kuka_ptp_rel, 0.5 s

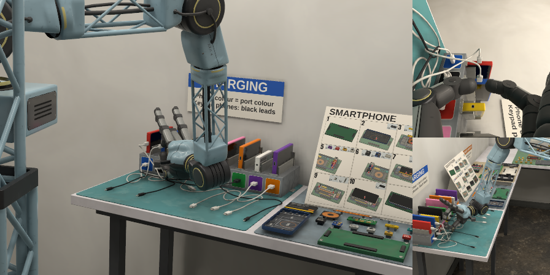R joints 46 78 10 90 -85 -81 13, 782 -225 100, 78 63 3, -1 -4 100, 12, tips 0 -19 158, 30 119 162, 0 16 160, -30 122 159. Torso joints 643. Camera -938 -542 495, 97 10 -20, 12 -99 5

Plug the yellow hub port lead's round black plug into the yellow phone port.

PTP_REL {A1 -0.52, A2 -9.66, A3 -3.20, A4 15.57, A5 3.59, A6 8.82, A7 11.47}
GRIP(9.2)
SET_thumb({thumb_x 0.0, thumb_y 1.1, thumb_z 0.3})
SET_index({index_x 0.0, index_y 0.9, index_z 0.5})
SET_middle({middle_x 0.0, middle_y 0.7, middle_z 0.7})
SET_ring({ring_x 0.0, ring_y -0.4, ring_z 0.9})
